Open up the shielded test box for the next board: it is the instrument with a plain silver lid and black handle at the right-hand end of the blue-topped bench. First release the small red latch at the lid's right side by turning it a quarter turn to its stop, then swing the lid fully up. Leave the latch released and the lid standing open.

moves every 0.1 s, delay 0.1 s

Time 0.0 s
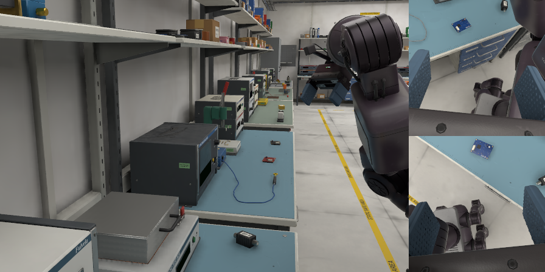C512 R577537518451579462448508585094e583500452 L614538402439549562570498571094e632573310

hold
R496504502
R489509505500501500500
R480517509500503500500
R472523512501505500500
R466529515501506500500
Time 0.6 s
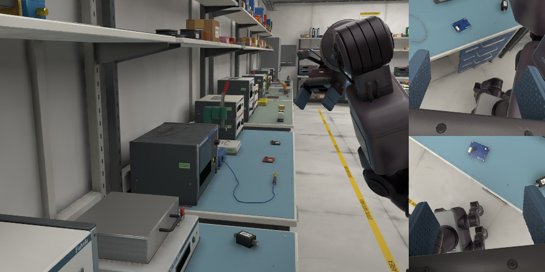C512 R572542521450579463450508586094e579501453 L614538402439549562570498571094e632573310

R460532518501508499496
R457535521501509499500
R455536522502510500493
R455535521502510500500
R455534521502511500492
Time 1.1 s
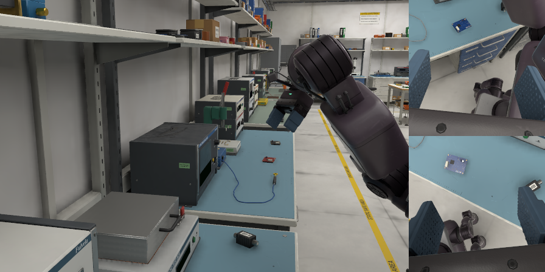C512 R551559530446580473463507593083e561510459 L614538402439550562570498571094e632573310

R455534522502512500500
R455535522502512500492
R455535522501513500500
R455534522502513500491
R455535522502513499500
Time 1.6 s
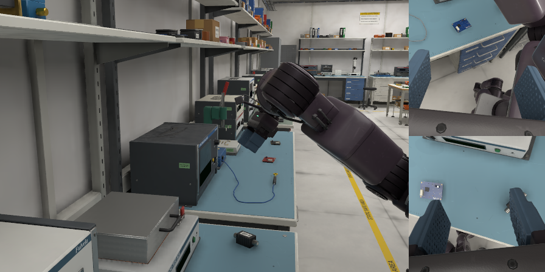C512 R526578542443581487485505599058e543527463 L614538402439550562570498571094e632573310

R455535521502512499492
R456536520502513500500
R457536520502513500495
R457538519502512500500
R457539519502512500500
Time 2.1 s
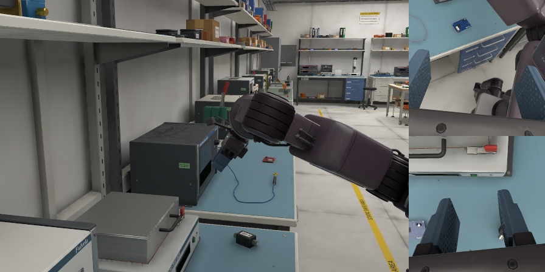C512 R506595550442582500504503600045e535539465 L614538402439549562570498571094e632573310

R461538517502511500500
R466535513502509500500
R473530509501506500500e492520507
R479525507
R485518505
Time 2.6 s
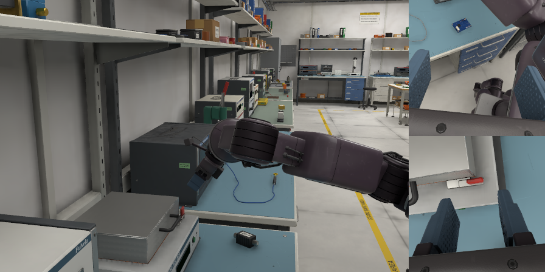C512 R489613557444582510519501598045e528554469 L614538402439550562570498571094e632573310

R490514502501500500500
R494508500
hold
R500500500
hold
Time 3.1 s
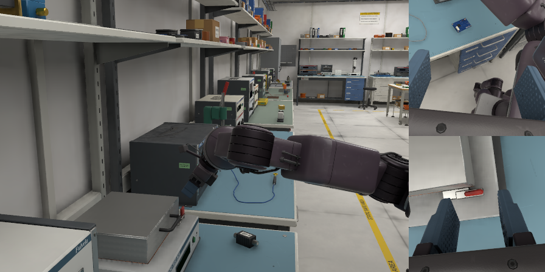C512 R485618558444582511520500598045e526558471 L614538402439550562570498571094e633573310

hold
R499507498
R499514497
R498520497
R497523497500501500500
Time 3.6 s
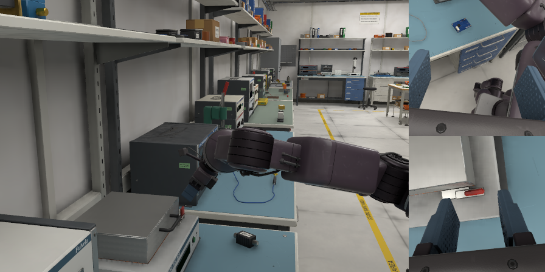C512 R485622557444582511519500598045e526559470 L614538402439550562570498571094e633573310

R497524497
R497524497
R497520499e497509503
R497517500e498506504
R498512500e498505503
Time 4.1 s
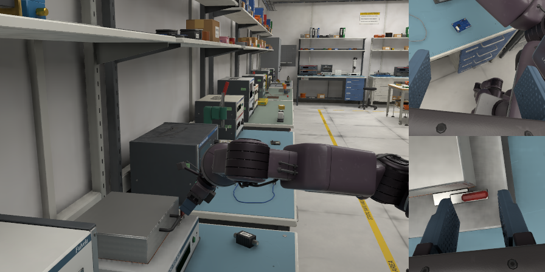C512 R484633556444582512520500598045e525566470 L614538402439550562570498571094e632573310

R498507500
R499504500
hold
hold
R501500500500500500460
R500500500500500500460
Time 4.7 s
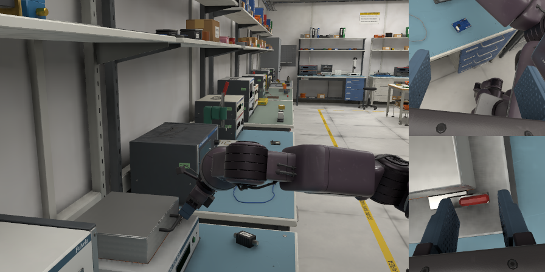C512 R483636556444582512520500598045e524568471 L614538402439550562570498571094e632573310

R500500500500500500460
R500500500500500500463
R500500500
hold
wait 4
R500500500500495500500
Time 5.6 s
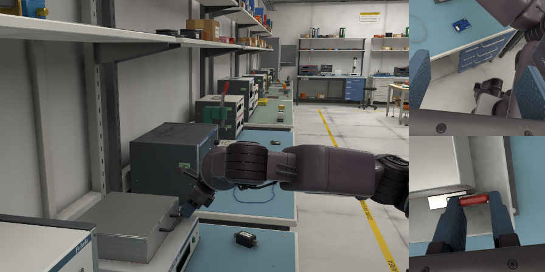C512 R483636556444582512520500598028e524568471 L614538402439550562570498571094e632573310

R501500501500491500500
R501500501500485500500
R501500502500482500500
R501500502499481500500
R501500502499481500500
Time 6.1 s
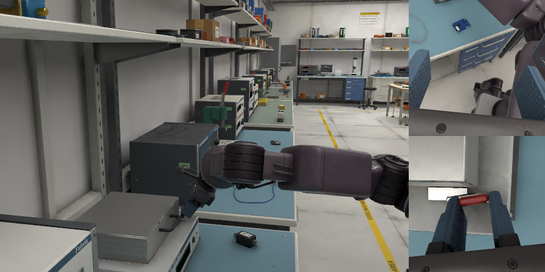C512 R484636557443582498496500600028e523569477 L614538402439550562570498571094e632573310

R501500502499481500500
R500500502499481500500
R500500502500481500500e500501520
R500500502500481500500
R500499502499481500500
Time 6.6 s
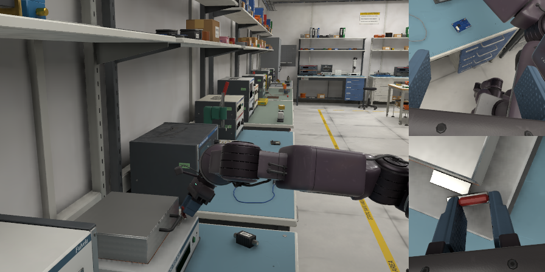C512 R484636558446582481466500594028e522571485 L614538402439550562570498571094e632573310

R500499502499481500500
R500499502500481500500
R499499502500481501500
R499499502500481501500
R499499502500481500500
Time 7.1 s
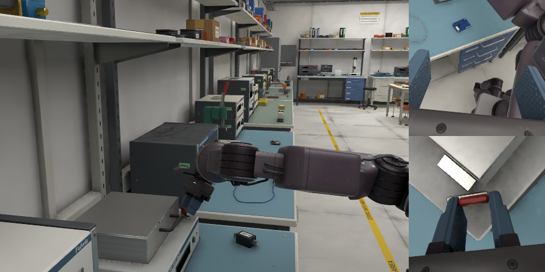C512 R484636559457582463435500576028e522574495 L614538402439550562570498571094e633573310

R499499502500481500500
R499499502500481500500
R499499502500482501500
R498499502500482501500
R498499502500481501500
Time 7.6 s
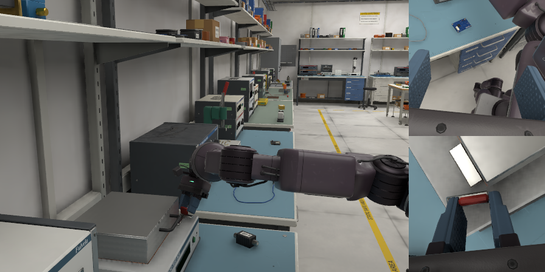C512 R484636560471582451414500551028e522578502 L614538402439550562570498571094e633573310

R498499502500481501500
R498499501500482501500e502500515
R498499501500484501500e503494515
R498499501500486501500
R498499501500489501500
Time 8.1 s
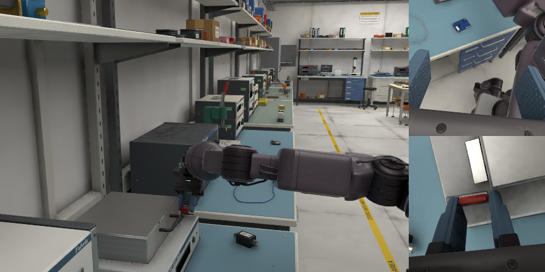C512 R483636560486582445403500525028e523579508 L614538402439550562570498571094e632573310

hold
R499499500500497501500
hold
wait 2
R499499500500499501514
hold
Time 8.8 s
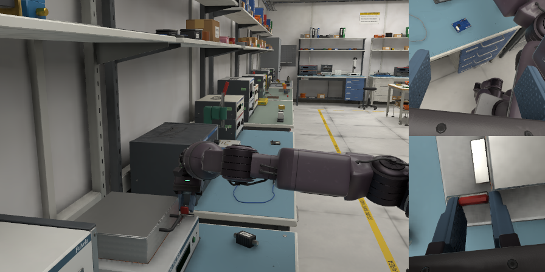C512 R483636560490582443402501518028e524579510 L614538402439550562570498571094e632573310

hold
hold
R494499501
R494499501500501501500
R496495504
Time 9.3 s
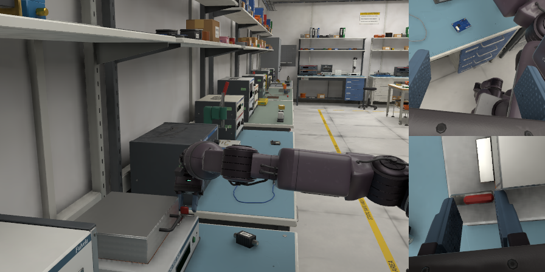C512 R484636560492582443401501515038e524579510 L614538402439549562570498571094e633573310

R498487509e503489508
R503476514501503502500e505474509
R512468514504503503500e505462503
R517467506508504506500e504453489
R517473496512504509500e503452472
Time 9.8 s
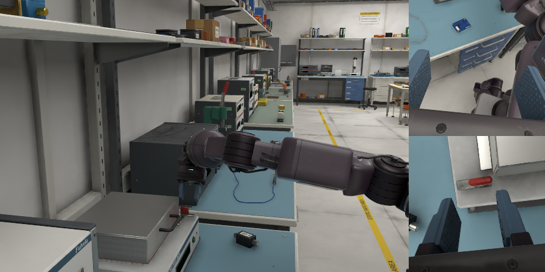C512 R486626565488584446402497518042e525571513 L614538402439549562570498571094e632573310

R517479487514505510500e500463457
R515484481516505511500e499474447
R511488475516506511488e499483443
R508491470516505511500
R505493465516505511500
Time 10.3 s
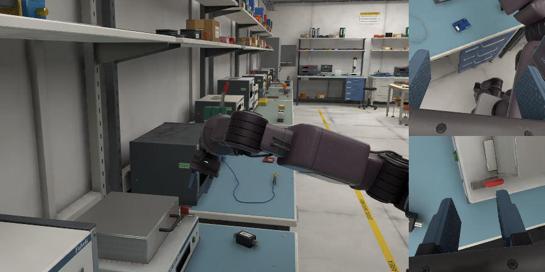C512 R494617557467590471407473523042e526553492 L614539402439550562570498571094e632573310

R501494460516505511500
R496496454515506511500
R491498450516506511500
R486503449516506510500e521527423
R480509451515505510500e522556424
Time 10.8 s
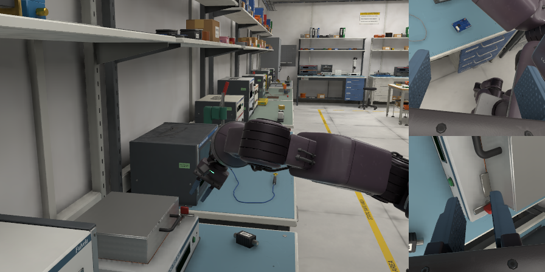C512 R493614535447585499417448520030e532553457 L614538402439550562570498571094e632573310

R475517460512504509500e519574440
R472524472508502506500e513571463
R474526484e505548485
R478523494e500526499
R484518499500500500470e498513504
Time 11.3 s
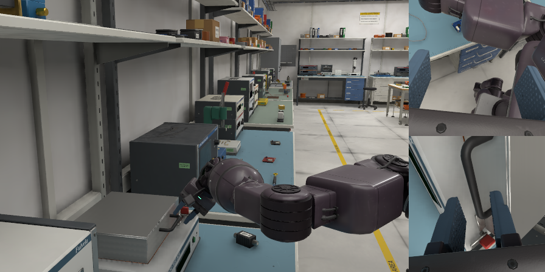C512 R481625519439578514424437516030e540581432 L614539402439550562570498571094e632573310

R489512501
R494509501
hold
hold
R497500501499501501500
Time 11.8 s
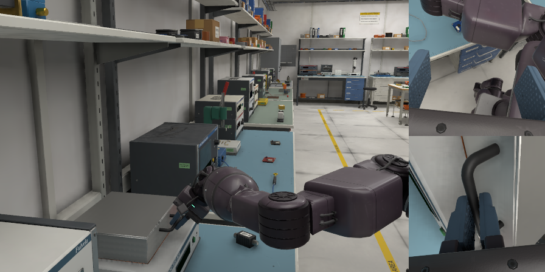C512 R478629519439578514423438515010e539586434 L614538402439549562570498571094e632573310

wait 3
R496492501
R494483502499501502500
R490469503500501505500e498481502
R486459504501501507500e499477502
R480450506502502509500e498475504
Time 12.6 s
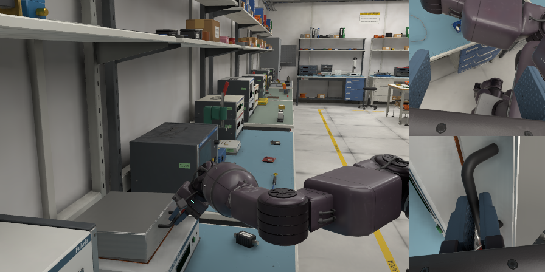C512 R476622520437577514424436514010e539580434 L614538402439549562570498571094e632572310

R474446507502502510500e497475507
R469445509502502512500e496477510
R464447510502502513500e495480513
R460450511503501513500e493484515
R457453512503502513500e491487518
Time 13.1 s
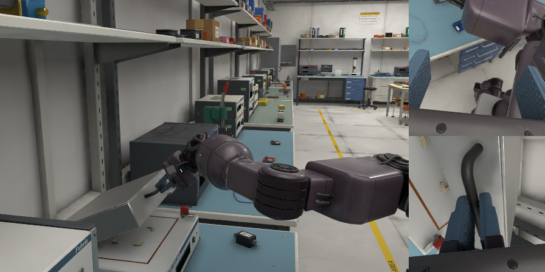C512 R465599522427567516434426513010e537571438 L614538402439549562570498571094e633573310

R454456513503501514500e489490521
R452459513503501514500e488493525
R450464514503501514500e487496529
R449467514503500513500e486498532
R452474514503500512500e486500533
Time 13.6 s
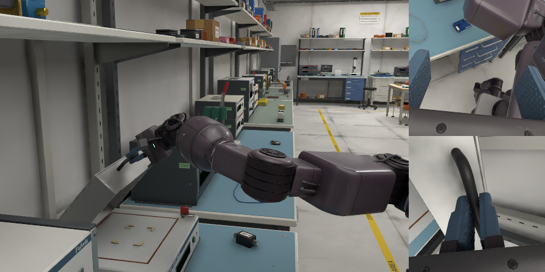C512 R442579526416550519451413510010e532567448 L614538402439549562570498571094e632573310

R457479513502500510500
R466485510502500508500
R475489508502500506500
R487492506
R496494504501500503500
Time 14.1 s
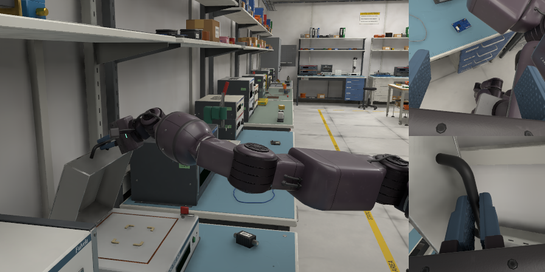C512 R422572530410538520463407508010e526567462 L614538402439550562570498571094e632572310

hold
hold
hold
R502493503 L500503499e504502496
Re497500498 L498508499e506503492
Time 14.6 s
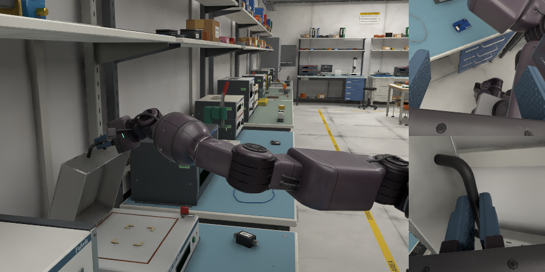C512 R421571531409536520465407508010e526568464 L614538402439550562570498571094e632572310

Re494503496 L498513498501500499500e505504489
R503492503e491506494 L498515498e501505489
Re490508493 L499517498e498507489
R503493504e488510493 L500519499500500500500e494507490
Re487511493 L502520500e492507491
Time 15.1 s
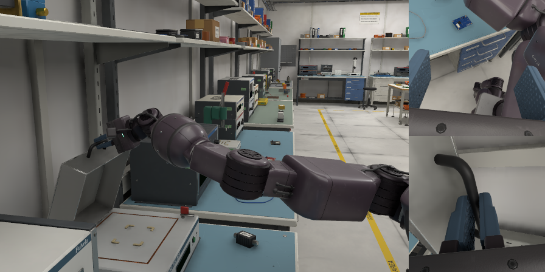C512 R421571531409536520465407508010e523571461 L612546401439550562570496571094e634575305

Re487513494 L502521500e491507491
R503494504e487512495 L502519500e491506492
R503495504e489512495 L503517501e492505494
R503496504e490511497 L503515502e493503495
R503497503e492509498 L504512502e496501497
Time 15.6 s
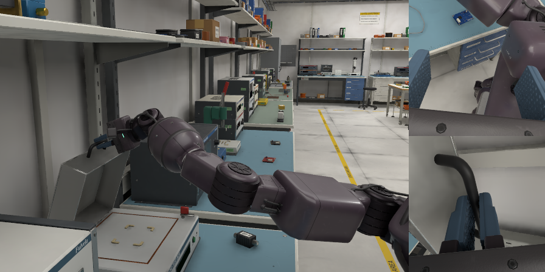C512 R421571530409536519465407508010e516577458 L612556401439550562570496571094e630579301

R502498503e494507498 L504508502499500501500e499500497
R502498503501501500500e497504500 L504504502e502497498
L503501502e503497499
hold
L501500500
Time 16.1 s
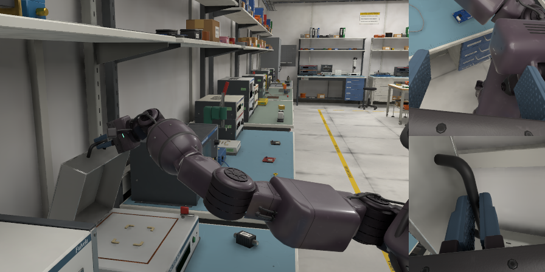C512 R421571530409535519465406507010e514580457 L614559402439550562570498571094e629578299

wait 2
R494496505501501501500
R484495508501501503500
R473494511502501505500
R467494512502501506500
R464496512502501505500
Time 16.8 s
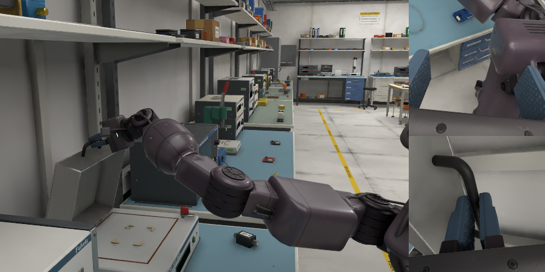C512 R414570532408533520468406507010e512581462 L614559402439550562570497571094e630578299

R466497512502500504500
R472498511
R477498509501500502500
R483498508
R488497507
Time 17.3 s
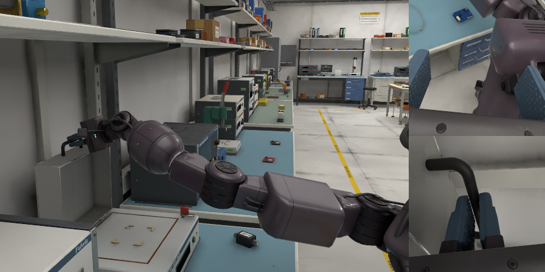C512 R397571535407530521471404507010e510583483 L614559402439550562570497571094e630578299

R493497505
R494496505
hold
hold
hold
